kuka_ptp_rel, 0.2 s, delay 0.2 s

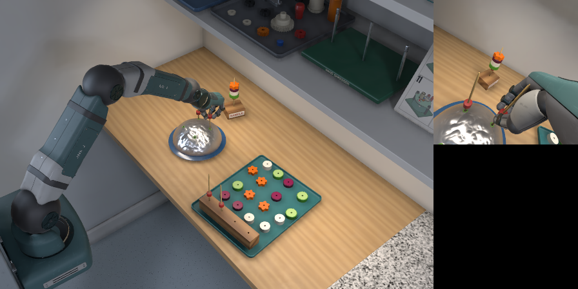R joints -17 44 86 11 22, 709 222 129, 0 24 -97, 100 -2 0, 7, tips 15 35 124, 22 56 125, 4 59 125. Torso joints 676. Camera -37 -920 1316, 40 59 -70, 82 -57 -1

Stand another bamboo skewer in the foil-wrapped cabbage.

PTP_REL {A1 0.03, A2 0.69, A3 -0.08, A4 -0.60, A5 -0.02}
GRIP(0.0)
